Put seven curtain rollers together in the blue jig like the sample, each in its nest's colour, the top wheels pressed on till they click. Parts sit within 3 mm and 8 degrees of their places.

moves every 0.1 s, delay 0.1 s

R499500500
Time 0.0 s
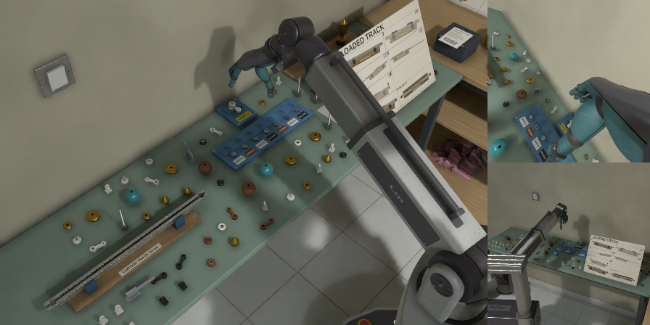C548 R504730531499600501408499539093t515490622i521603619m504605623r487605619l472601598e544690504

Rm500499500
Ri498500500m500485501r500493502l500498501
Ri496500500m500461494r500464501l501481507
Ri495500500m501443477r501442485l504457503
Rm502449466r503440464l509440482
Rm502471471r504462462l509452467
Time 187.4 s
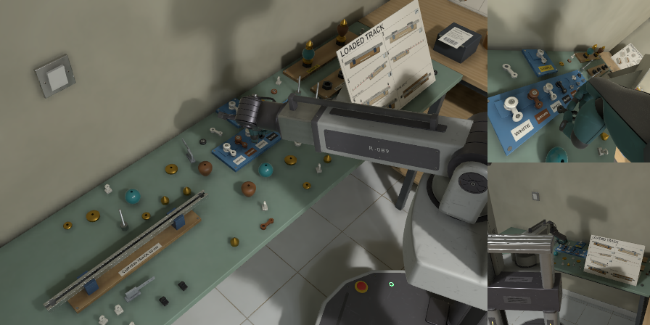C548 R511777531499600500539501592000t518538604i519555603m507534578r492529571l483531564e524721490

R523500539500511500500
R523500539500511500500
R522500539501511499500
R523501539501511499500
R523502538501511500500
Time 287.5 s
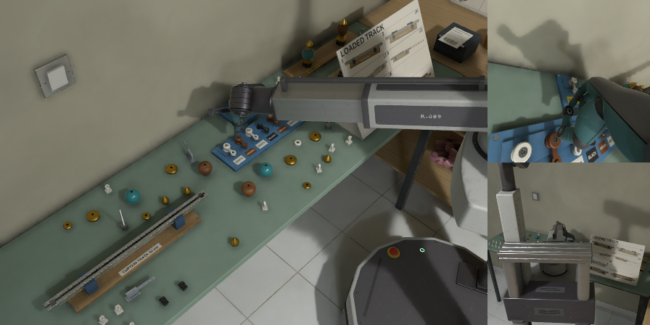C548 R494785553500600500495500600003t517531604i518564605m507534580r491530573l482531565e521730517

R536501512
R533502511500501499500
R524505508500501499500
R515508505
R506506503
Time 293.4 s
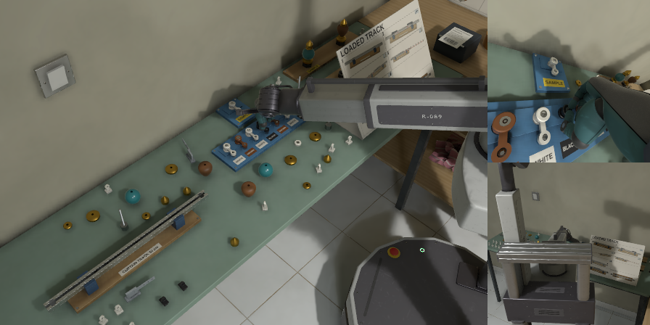C548 R512791558500600501496499600000t517539601i520557600m506536587r492531579l482532571e539735521

R500509501t502509497i501493498m500498496l501499496
R500502501t502507499m500498496r500499496l502499496
R500496500t501504501i500497501m500499497r500499497
R500490500500500500500t501500502i500501502m500500499r500500499l501500500
R500486500t500493503i499507503m500501503r500501502l500501502
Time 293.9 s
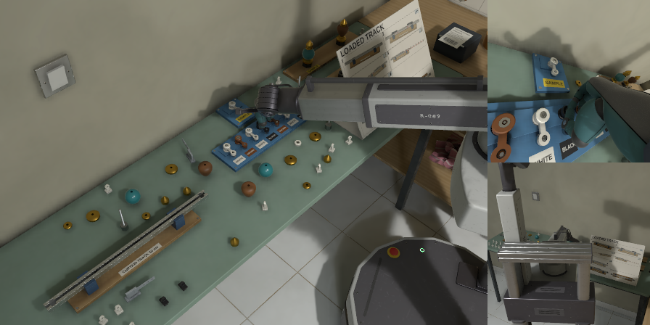C548 R512790558500600500496500600000t518543601i520554601m506534582r492530574l483531566e539734521

R500491501t499488503i498511504m500501503l499502504
Rt500488503i498510503m500501503r499501503
Rm500501503
Rt500497500
R500499500l500500501
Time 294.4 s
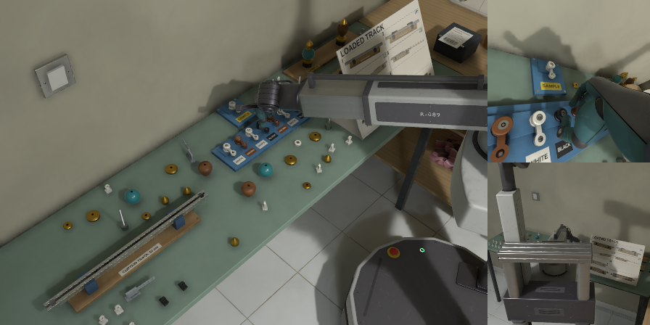C548 R512787558500600500496500600005t518530605i518565605m507536586r491531578l482533569e539731521

R501493500
R504488498499501500500t500498500i500502500
R515488493499502500500
R527491487500504500500
R536495482500505500500t500497500i500503500
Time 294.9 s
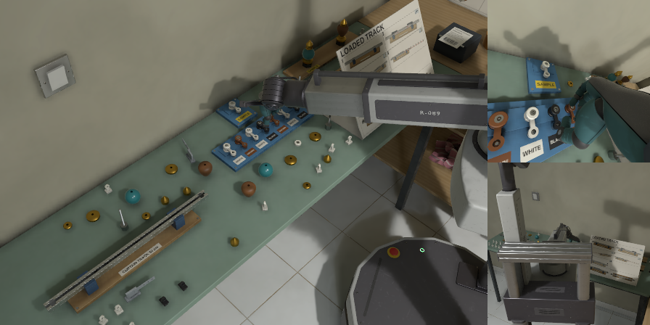C548 R515783557500600500498500600008t517529604i518567605m507536587r491531578l482532570e542727520

R541499478500505500500t500498500i500502500
R543502477500505499500t499496500i499503500
R542505479500505499500
R534512484500505499500t500498500
R524517488
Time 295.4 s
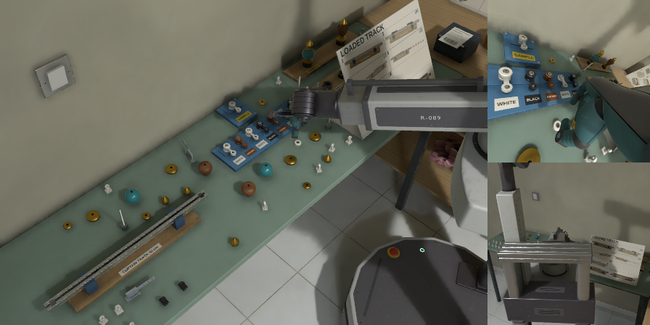C548 R539783544500600500508500600014t517524604i517571605m507536587r491531578l482532570e562726508

R513519493499502500500
R504516498499501500500
R501510500
hold
hold
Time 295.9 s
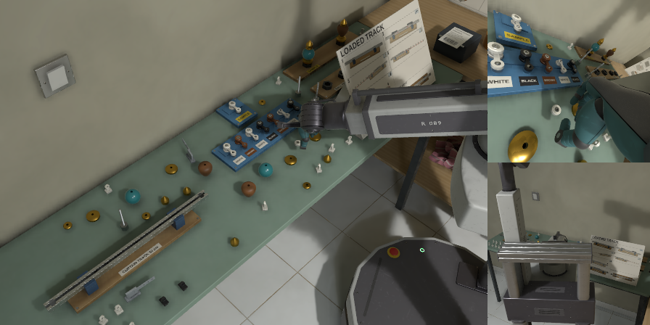C548 R545791541500600500511500599014t517524604i517571605m507536587r491531578l482532570e567732505

R495503503
R491507505
R492513506
R494518504
R497517502
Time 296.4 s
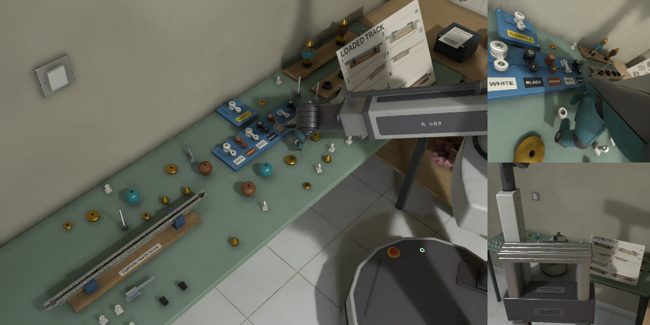C548 R542795543500600500511500599014t517524604i517571605m507536587r491531578l482532570e565735507

R499512501
R500507501
R500503501500500499500
Ri500501501
R499502500t500502500i500500501
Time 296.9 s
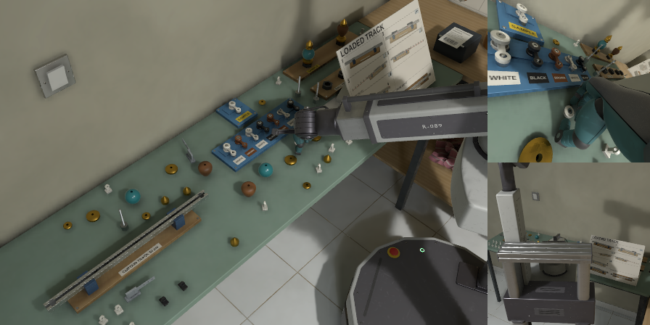C548 R541799543501600500511500599014t517524604i517570604m507536587r491531578l482532570e563739507

Rt500505500i500497501
hold
Rt500504500
Ri500496501
Rt500502500
Rt500502500i500496501
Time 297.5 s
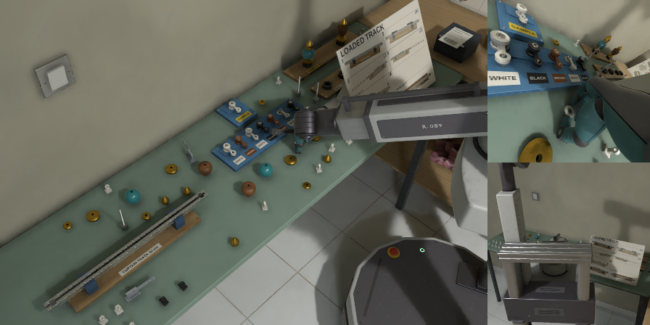C548 R541799543501600500511499599008t517529604i518568604m507536587r491531578l482532570e563739507

Rt500502500i500496500
Rt500502500i500496500
Rt500499499i500499500
Rt500500499i500499500m500499497r500499496l501499498
Rm500498496l501499497
Rt500502500i500498500m500498496r501499496l501499496
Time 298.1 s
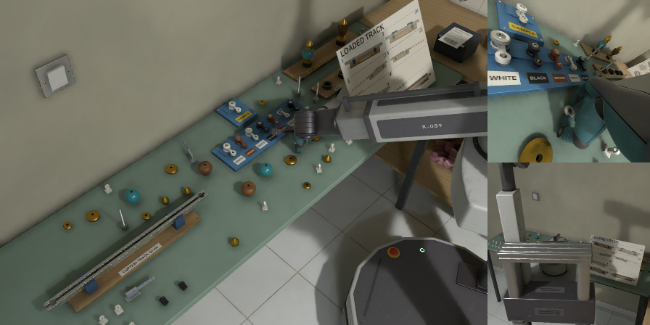C548 R541799543501600500511500599005t517530604i518565604m507535585r491531577l482532569e563739507

Rm500499496r501499496l501500497
Rr500499496
Rm500500497r500499496l501500499
R500499500r500500497
R499496500t501501499
R499493500r500500499
R500492501t500502499
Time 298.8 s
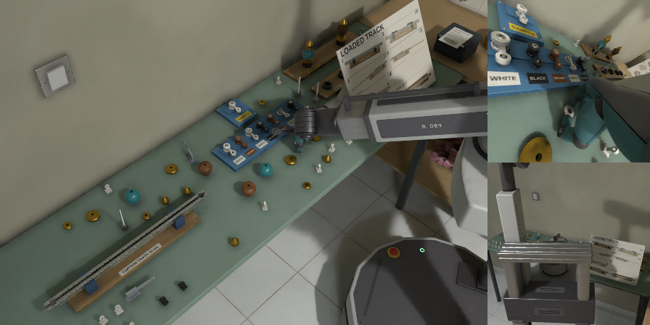C548 R541798543501600500511500599003t517531604i518564605m507534580r492530572l483531564e563739507

R500493501m500500501l500500501
R499492501
R498489504i500498499r499500500l500500502
R496486509
R493486518t500501500
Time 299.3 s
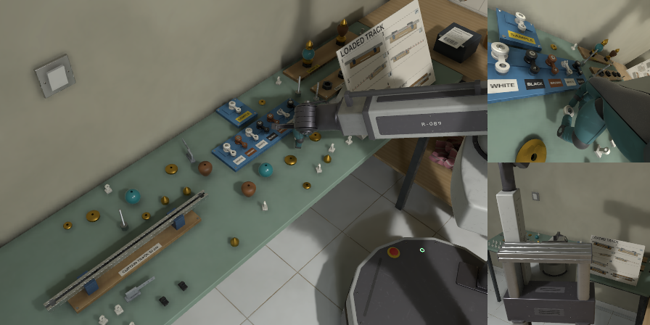C548 R541793543501600500511500599003t517531604i518565605m507534580r492530572l482531564e563734507

R490487527
R488491531
R487494533
R486497534
R486498534
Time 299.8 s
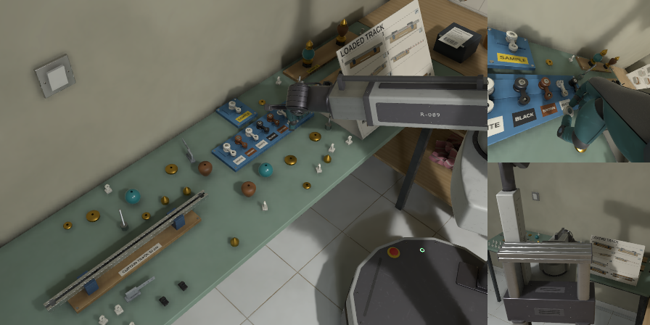C548 R536787555501600500511500599003t517531604i518564605m507534580r491530573l482531565e557730519

R487499533
R489501530
R492504523
R495506514
R497505506
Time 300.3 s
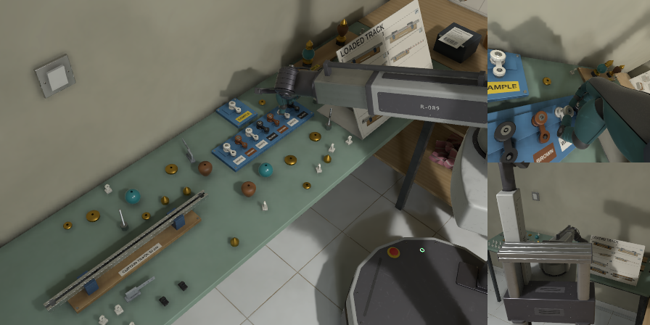C548 R530787573501600500511500599003t517531604i518564605m507534580r491530573l482531565e550731534

R499502502
hold
R500500500
hold
hold
R500502500500500501500
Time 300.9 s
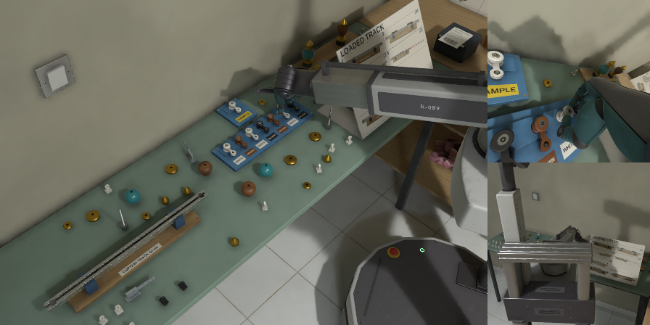C548 R529788575501600500511500599003t517531604i518564605m507534580r491530573l482531565e550732535

R500503499
R500504499
R500504500
R499504501
R499504501
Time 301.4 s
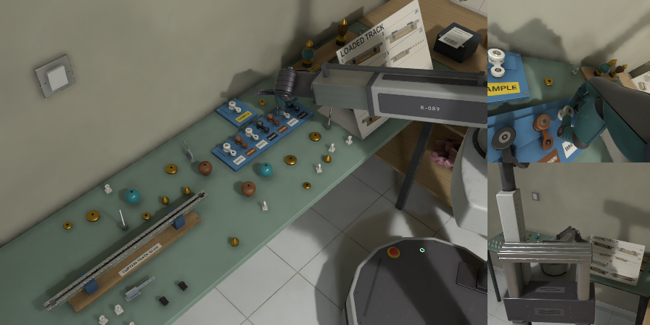C548 R529789575500600500511500599003t517531604i518564605m507534580r491530573l482531565e550733534

R500505500
R500505500
hold
hold
hold
